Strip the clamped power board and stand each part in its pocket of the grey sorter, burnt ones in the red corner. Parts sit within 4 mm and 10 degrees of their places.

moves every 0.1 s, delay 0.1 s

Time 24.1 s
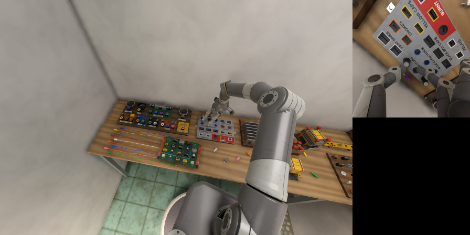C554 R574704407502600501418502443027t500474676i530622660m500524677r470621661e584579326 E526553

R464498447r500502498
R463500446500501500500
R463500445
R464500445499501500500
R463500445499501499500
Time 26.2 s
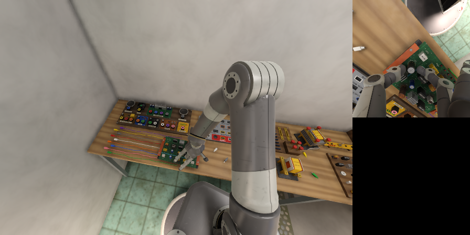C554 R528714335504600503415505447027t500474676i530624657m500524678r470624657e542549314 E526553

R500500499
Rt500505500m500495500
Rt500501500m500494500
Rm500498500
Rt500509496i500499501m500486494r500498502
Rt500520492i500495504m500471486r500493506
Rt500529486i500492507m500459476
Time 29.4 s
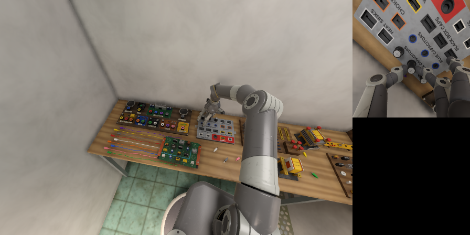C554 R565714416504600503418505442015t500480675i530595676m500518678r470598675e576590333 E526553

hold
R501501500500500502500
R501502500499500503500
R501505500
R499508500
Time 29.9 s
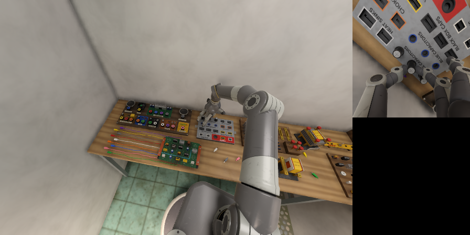C554 R565714416502600502418503442015t500480675i530595676m500518678r470598675e577591333 E526553

R499506500
hold
hold
hold
Rt500520491m500468484
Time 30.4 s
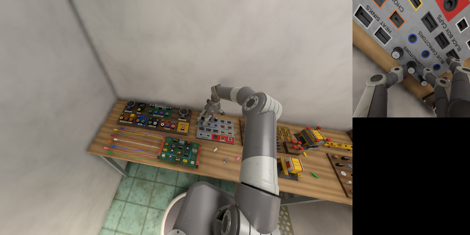C554 R565717416501600502418502442015t500480675i530595676m500518678r470598675e577593333 E526553

R500499500t500507498m500488496
Rt500499500m500501500
Rt500498500m500502500
Rt500497500m500502500
Rt500496500m500502500
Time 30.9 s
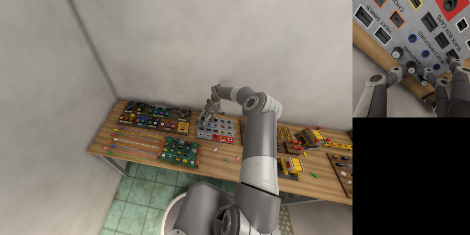C554 R565716416501600502418502442020t500478675i530595676m500521678r470598675e577593333 E526553

hold
Ri500504498m500502500r500503498
R500494500i500515492r500514491
R500486499t500499500i500517491r500520487
R498476496i500516490r500519487
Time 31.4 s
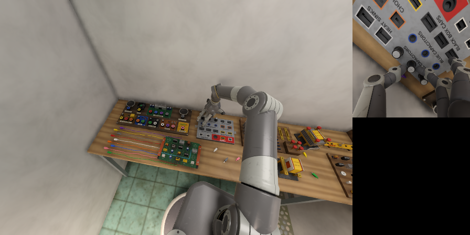C554 R565714416501600502418502442025t500475675i530603672m500523679r470605671e577592333 E526553

R494470491499501501500i500516489r500514490
R484473478i500513490m500501499r500508493
R473482462499501501500t500499500r500505496
R466490453499501501500i500504496m500501500r500502498e499463483
R465496451r500504496e496469485
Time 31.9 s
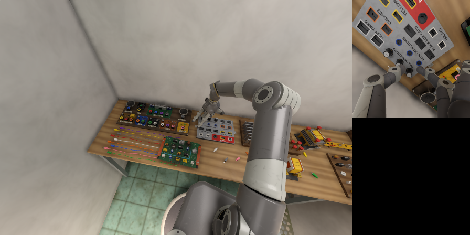C554 R557702404500600502417501444027t500474675i530624658m500524678r470621660e577576327 E526553

R465500450498501501500i500501499r500503497
R464500450r500503497
R464500450499501501500r500504496
R464500450499501501500
R465500450498501502500
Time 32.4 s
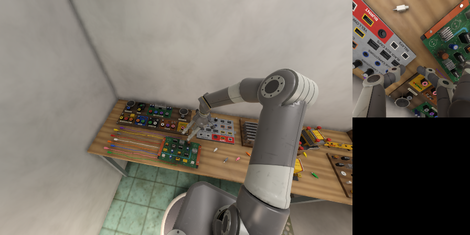C554 R538702376499600501416500445028t500473676i530625657m500525678r470622660e572560320 E526553

R465501450498501502500r500503497
R466505452
R468510456499501501500
R478519470
R491526487r500503497
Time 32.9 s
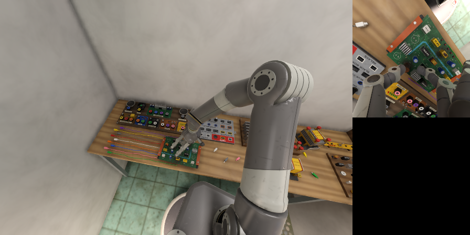C554 R520705350497600499415497447028t500473675i530625657m500525678r470621660e560551315 E526553

R498524497
R500518500
R500511499r500503497
R500507500
hold
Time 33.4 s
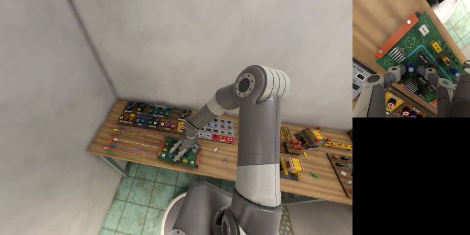C554 R518715348497600499415497447028t500473675i530625657m500525678r470620661e554557321 E526553

Rr500503497
hold
Rr500503497
R501500500t500502501m500497500r500507494
Rt500504501m500495500
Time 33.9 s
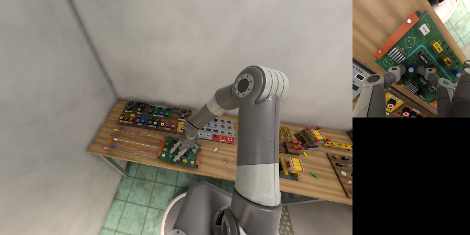C554 R518716348497600499415497447028t500473676i530625657m500525678r470617663e553558321 E526553

Rt500504500m500494500
Rt500506500m500494500
Rt500506500m500494500r500501499
Rm500494500
Rt500505500m500499500
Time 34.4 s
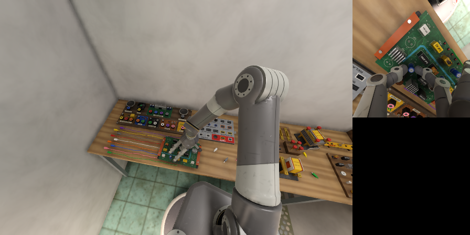C554 R519716348497600499415497447014t500480676i530625657m500518679r470625657e554558321 E526553

R500500500t500503499m500495498
Rt500513494i500496503m500479490r500497502
Rt500522489i500493506m500464481r500493506
Rt500527486i500493506m500458475r500493506
R500495500i500492506m500459476r500492506
R500490500i500492506r500492506
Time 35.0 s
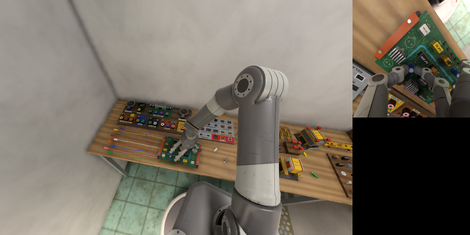C554 R519716348497600499415497447009t500483675i530618662m500515678r470619662e553558321 E526553

R500482499i500492506r500492506
R501476500i500492505r500492505
R507471507i500492505r500492505
R514470516i500492505r500492505
R526478531499499500500i500492505r500492505
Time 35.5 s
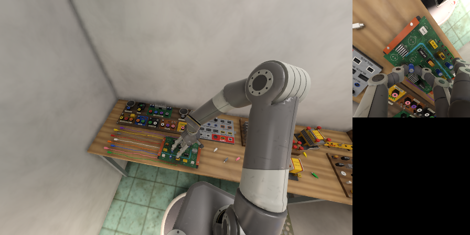C554 R521703351497600499415497447009t500483675i530606670m500515678r470606670e558551316 E526553

R537490544
R542498551499499500500
R543500552500498500500
R543500551
R543501550501499500500
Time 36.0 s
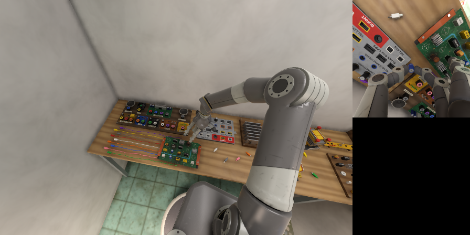C554 R541699376497600498417496445009t500483675i530600675m500515678r470600675e574557317 E526553

R543503551
R542505550501499499500
R534515540501498499500
R524527528
R512531515
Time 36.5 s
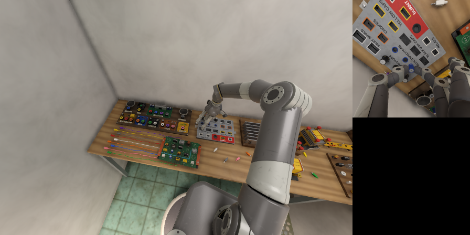C554 R561704401497600497418496443009t500483675i530600675m500515678r470600675e582574324 E526553

R503528506
R499520500
R499513499
R500507500
R500503500500500500500
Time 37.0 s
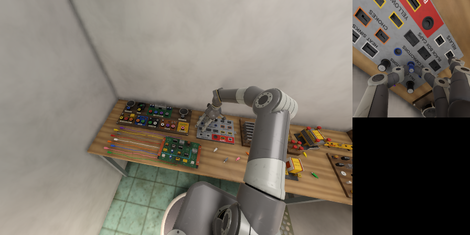C554 R563716404497600498418497443009t500483675i530600675m500515678r470600675e582585329 E526553

R500500499
hold
hold
hold
R500501500500500501500
R501503500499500502500
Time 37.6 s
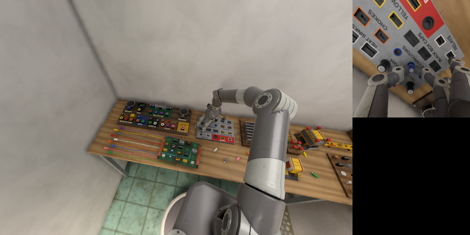C554 R563716403497600498418497443009t500483675i530600675m500515678r470600675e582585329 E526553

R501506500
R500507500
R499504501
R500501500
hold
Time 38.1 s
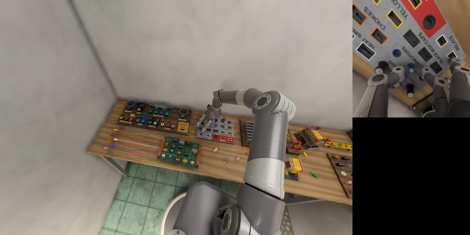C554 R563718404495600497418495443009t500483675i530600675m500515678r470600675e583588330 E526553

hold
Rt500520491m500468484
R500499500t500507498m500488496
Rt500499500m500501500
Rt500498500m500502500
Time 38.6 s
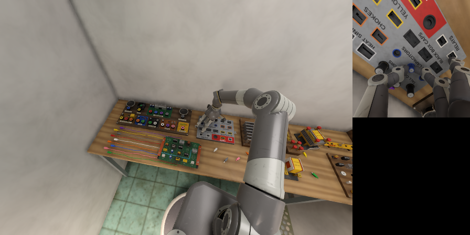C554 R563718403495600497418495443010t500482676i530600675m500516678r470600675e583588330 E526553

Rt500497499m500503499
Rt500496499m500503499
hold
R500499500t500498500i500505497m500502500r500505497
R500492500t500499501i500514491r500514491
R500483500t500499501i500519487r500519487
